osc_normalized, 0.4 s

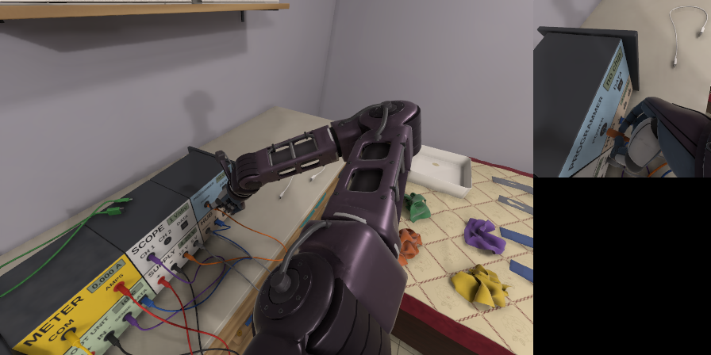R 376 -394 935, 64 48 -60, -2 -77 -64, 1, tips 15 28 91, 15 46 93, 6 38 53, -9 36 47, -18 35 42. Base. Head -66 39. Camera 83 -82 1373, 31 -71 -63, -92 -40 0

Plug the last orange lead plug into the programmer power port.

[0.004, -0.002, 0.002, -0.002, 0.006, -0.015, 1.00, 0.011, 0.046, -0.032, 0.008, -0.041, -0.040, 0.000, 0.000, 0.000, 0.000, 0.000, 0.000, 0.000, 0.000, 0.000, 0.000, 0.000, 0.000, 0.000, 0.000]
